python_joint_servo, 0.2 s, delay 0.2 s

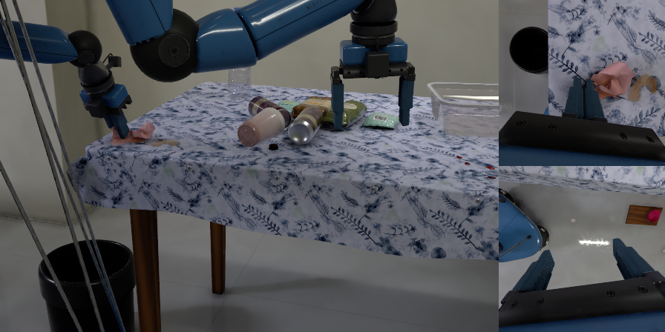R joints 10 15 99 3 -109 111, 531 -286 907, 10 3 -99, 86 -50 7, 94. L joints -2 -37 117 -19 -59 -135, 279 271 770, 37 26 -89, 59 -81 0, 6. Torso joints 711. Camera -62 -963 1145, 45 82 -34, 88 -48 1
right.servo_j([0.177, 0.265, 1.720, 0.048, -1.894, 1.933])
right.gripper.move(0.094)
left.servo_j([-0.030, -0.646, 2.034, -0.327, -1.028, -2.365])
left.gripper.move(0.006)
torso.move(0.711)

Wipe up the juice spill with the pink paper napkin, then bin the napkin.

left.servo_j([-0.029, -0.647, 2.034, -0.326, -1.027, -2.364])
left.gripper.move(0.002)
